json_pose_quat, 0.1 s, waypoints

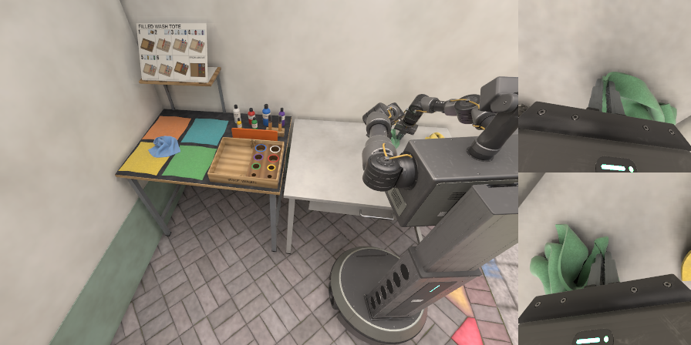R 700 -190 797, 18 -2 -98, -54 -84 -8, 4. L 619 -41 796, 6 -14 -99, 100 -7 7, 8. Base. Camera -486 644 1855, 67 3 -74, -2 -100 -6
{"right": {"position": [0.700, -0.190, 0.797], "rotation": [0.014, -0.954, 0.286, -0.088], "gripper": 0.004}, "left": {"position": [0.619, -0.041, 0.796], "rotation": [0.069, 0.731, 0.678, -0.025], "gripper": 0.008}, "base": [0.000, 0.000, 0.000]}

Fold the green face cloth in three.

{"right": {"position": [0.698, -0.189, 0.805], "rotation": [0.013, -0.955, 0.283, -0.086], "gripper": 0.002}, "left": {"position": [0.619, -0.039, 0.805], "rotation": [0.068, 0.730, 0.679, -0.031], "gripper": 0.009}, "base": [0.000, 0.000, 0.001]}
